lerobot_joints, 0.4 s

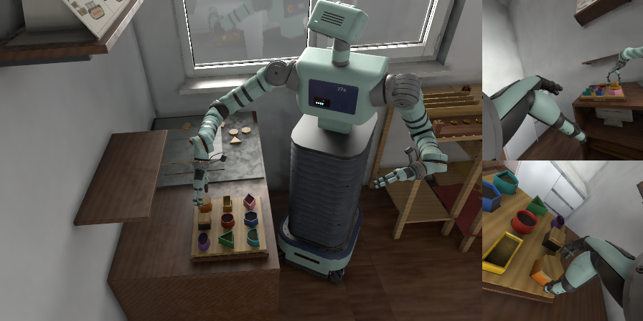R joints 35 54 -20 92 71 -73 34, 578 -332 91, 0 0 -100, 98 21 0, 62, tips 12 3 104, 20 78 105, 5 76 106. L joints -24 19 24 136 117 -67 -8, 309 248 163, 27 -74 -62, -84 14 -53, 81, tips 13 10 103, 18 -89 104, 3 -90 105. Torso joints 203. Base. Camera 1291 274 1005, -67 -40 -63, -47 88 -6
{"right_j1.pos": 35.4, "right_j2.pos": 53.9, "right_j3.pos": -20.0, "right_j4.pos": 92.5, "right_j5.pos": 70.8, "right_j6.pos": -73.2, "right_j7.pos": 33.8, "right_grip.pos": 76, "right_thumb_x.pos": 12.4, "right_thumb_y.pos": 3.1, "right_thumb_z.pos": 104.4, "right_index_x.pos": 20.5, "right_index_y.pos": 78.1, "right_index_z.pos": 105.5, "right_middle_x.pos": 5.1, "right_middle_y.pos": 76.5, "right_middle_z.pos": 105.6, "left_j1.pos": -24.5, "left_j2.pos": 19.4, "left_j3.pos": 24.1, "left_j4.pos": 135.5, "left_j5.pos": 116.7, "left_j6.pos": -67.1, "left_j7.pos": -7.6, "left_grip.pos": 100, "left_thumb_x.pos": 12.8, "left_thumb_y.pos": 10.3, "left_thumb_z.pos": 103.3, "left_index_x.pos": 17.8, "left_index_y.pos": -89.0, "left_index_z.pos": 104.3, "left_middle_x.pos": 3.4, "left_middle_y.pos": -89.5, "left_middle_z.pos": 105.2, "t1.pos": 203.4, "forward.pos": 0.0, "left.pos": 0.0, "turn_left.pos": 0.0}

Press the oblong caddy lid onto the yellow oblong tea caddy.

{"right_j1.pos": 26.0, "right_j2.pos": 64.1, "right_j3.pos": -11.6, "right_j4.pos": 97.0, "right_j5.pos": 75.8, "right_j6.pos": -72.1, "right_j7.pos": 36.7, "right_grip.pos": 89, "right_thumb_x.pos": 12.4, "right_thumb_y.pos": -2.4, "right_thumb_z.pos": 104.4, "right_index_x.pos": 20.2, "right_index_y.pos": 81.4, "right_index_z.pos": 105.4, "right_middle_x.pos": 5.3, "right_middle_y.pos": 80.9, "right_middle_z.pos": 105.4, "left_j1.pos": -24.5, "left_j2.pos": 19.4, "left_j3.pos": 24.1, "left_j4.pos": 135.5, "left_j5.pos": 116.7, "left_j6.pos": -67.1, "left_j7.pos": -7.6, "left_grip.pos": 100, "left_thumb_x.pos": 12.8, "left_thumb_y.pos": 10.3, "left_thumb_z.pos": 103.3, "left_index_x.pos": 17.8, "left_index_y.pos": -89.0, "left_index_z.pos": 104.3, "left_middle_x.pos": 3.5, "left_middle_y.pos": -89.5, "left_middle_z.pos": 105.3, "t1.pos": 203.1, "forward.pos": 0.0, "left.pos": 0.0, "turn_left.pos": 0.0}
